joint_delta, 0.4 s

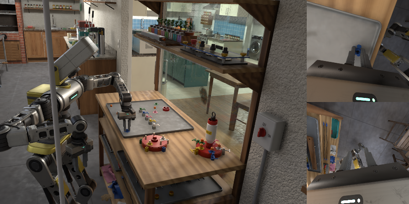R joints 100 93 -96 130 -88 93 -113, 297 -362 101, 0 0 -100, -50 -87 0, 37. L joints 85 63 -98 124 -99 72 1, 368 207 23, 8 -15 -99, -88 -48 0, 17. Torso joints 419. Base. Camera 736 -1314 796, -12 93 -35, 99 15 5

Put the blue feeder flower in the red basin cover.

R500500500499500500499500 L530475528484538537529492 B500500500
